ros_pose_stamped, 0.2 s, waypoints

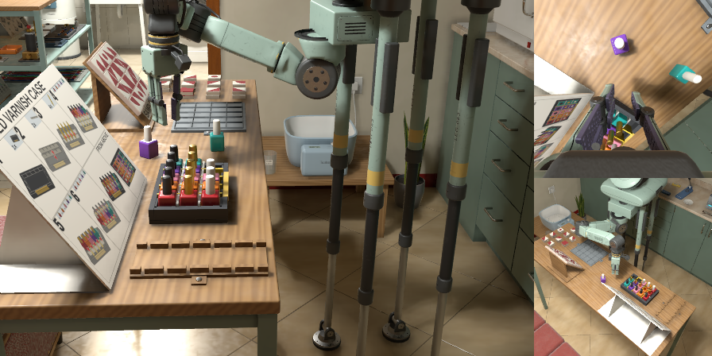R 639 231 124, 1 0 -100, -90 -44 -1, 27. Base. Camera 737 1594 562, -21 -89 -40, -97 23 1
pose: {position: {x: 0.6389, y: 0.2311, z: 0.1243}, orientation: {x: -0.849, y: 0.528, z: -0.004, w: 0.001}}
gripper: {position: 0.0272}
base: {forward: 0.0000, left: 0.0000, turn_left: 0.000}

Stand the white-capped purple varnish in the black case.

pose: {position: {x: 0.6774, y: 0.1677, z: 0.1210}, orientation: {x: -0.905, y: 0.426, z: 0.001, w: -0.003}}
base: {forward: 0.0000, left: -0.0004, turn_left: 0.000}
